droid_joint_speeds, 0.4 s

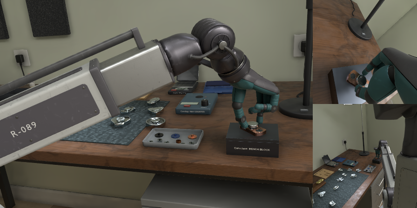R joints 50 106 94 9 -71 -14, 506 -469 66, 0 1 -100, 81 -58 0, 12, tips 16 26 122, 15 68 122, 7 37 87, -9 32 79, -18 32 70. Torso joints 354. Base. Camera -171 -635 348, 81 50 -31, 49 -86 -10

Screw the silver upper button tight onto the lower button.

[0.00, 0.00, 0.000, 0.00, 0.00, 0.00, 0.95, -0.045, 0.020, 0.001, 0.041, -0.020, 0.000, 0.000, 0.000, 0.000, 0.000, 0.000, 0.000, 0.000, 0.000, 0.000, 0.000, 0.000, 0.000, 0.000]
